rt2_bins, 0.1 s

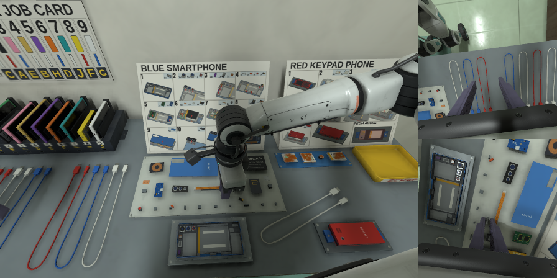R 387 -132 26, 0 0 -100, 99 -12 1, 13. L 397 365 165, 0 0 -100, 20 98 0, 60. Base. Camera 147 -21 521, 66 -18 -73, -26 -97 0

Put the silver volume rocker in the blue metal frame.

0 128 128 126 128 128 128 229 128 128 128 128 128 128 136 128 128 128
